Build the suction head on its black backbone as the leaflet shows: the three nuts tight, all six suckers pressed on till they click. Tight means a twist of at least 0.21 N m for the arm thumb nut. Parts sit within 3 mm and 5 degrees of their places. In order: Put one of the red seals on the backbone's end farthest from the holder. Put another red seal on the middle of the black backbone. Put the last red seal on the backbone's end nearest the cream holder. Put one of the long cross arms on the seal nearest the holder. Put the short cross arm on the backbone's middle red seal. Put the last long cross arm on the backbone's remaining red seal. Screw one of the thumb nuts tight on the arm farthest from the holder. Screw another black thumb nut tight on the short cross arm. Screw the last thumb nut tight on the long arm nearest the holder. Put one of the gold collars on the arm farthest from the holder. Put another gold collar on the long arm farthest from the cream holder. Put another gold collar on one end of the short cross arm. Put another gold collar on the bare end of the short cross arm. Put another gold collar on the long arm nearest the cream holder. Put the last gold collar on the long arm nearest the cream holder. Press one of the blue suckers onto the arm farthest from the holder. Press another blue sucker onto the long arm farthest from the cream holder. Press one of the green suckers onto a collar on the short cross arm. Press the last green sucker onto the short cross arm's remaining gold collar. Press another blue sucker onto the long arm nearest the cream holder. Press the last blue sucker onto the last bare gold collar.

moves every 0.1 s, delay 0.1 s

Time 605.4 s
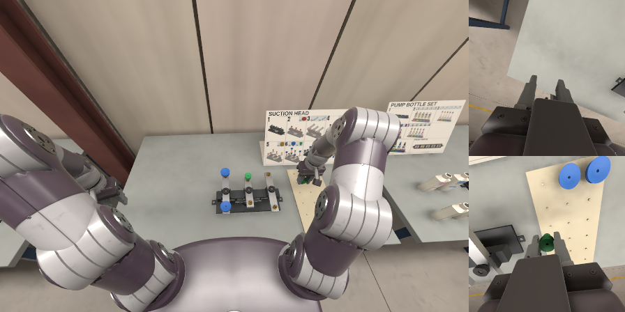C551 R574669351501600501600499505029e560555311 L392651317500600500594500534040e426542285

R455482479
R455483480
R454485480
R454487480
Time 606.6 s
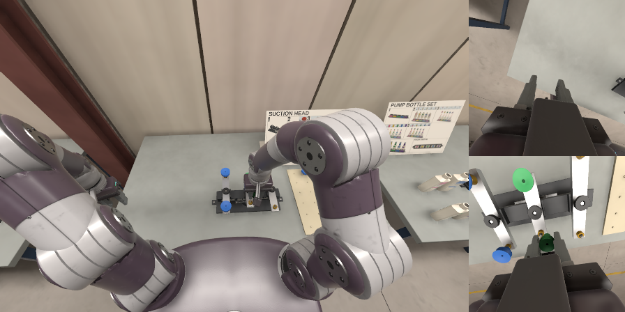C551 R517657326501600501600499504029e534543291 L392651317500600500594500534040e426542285

R497505499
hold
R501499499500500500500
hold
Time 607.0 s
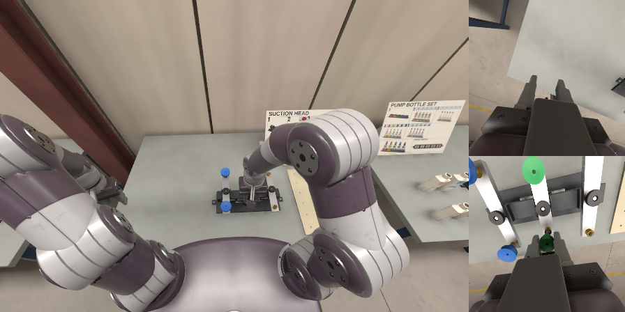C551 R515659326500600500600500504029e533544291 L392651317500600500594500534040e426542285

hold
R501502499
R502504499
R503504499
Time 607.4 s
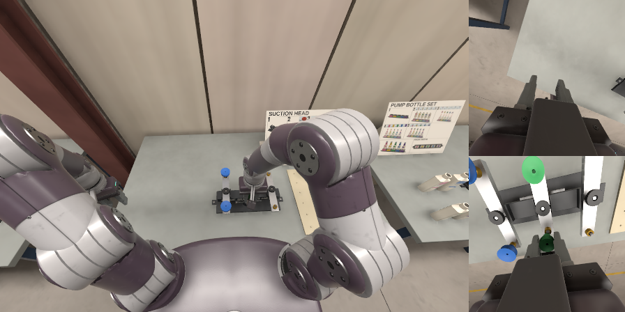C551 R516660326500600500600500504029e533544292 L392651317500600500594500534040e426542285

R503504499
R502505499
R501505499
R501505499
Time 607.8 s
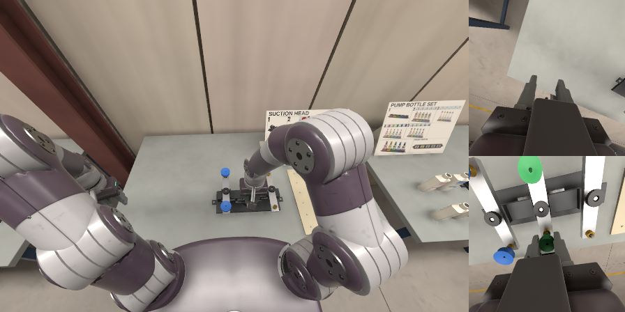C551 R516662325500600500600500504029e533545294 L392651317500600500594500534040e426542285

R501505499
R501505499
R501504499
R501503499
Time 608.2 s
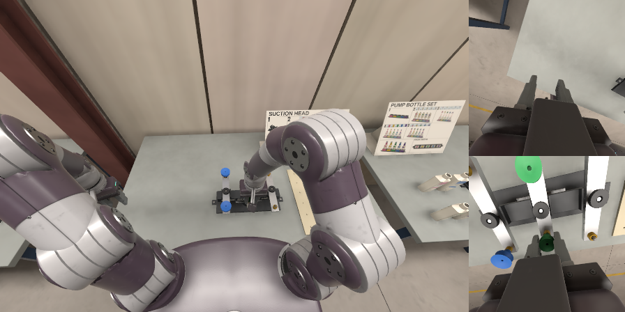C551 R516664326500600500600500504029e532546295 L392651317500600500594500534040e426542285

hold
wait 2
R501500499
R501498499
hold
